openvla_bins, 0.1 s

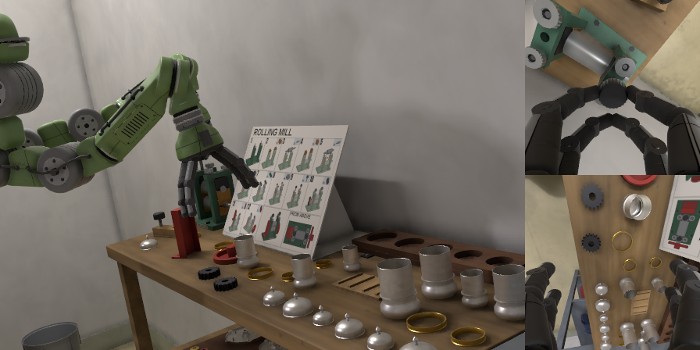R -86 42 1355, 37 92 10, 80 -37 47, 126, tips 18 -74 147, 18 74 147, -18 74 147, -18 -74 147. L -175 -61 1969, 22 94 25, -88 8 47, 24, tips 19 20 146, 18 -20 146, -18 -4 145, -18 5 145. Base. Camera 430, -17 -97 -16

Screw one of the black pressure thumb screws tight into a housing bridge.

128 128 128 128 128 128 255 128 128 128 128 128 128 128 128 128 128 128 128 130 128 126 135 170 135 19 128 128 128 128 128 128 128 128 128 128 128 128 128 128 128
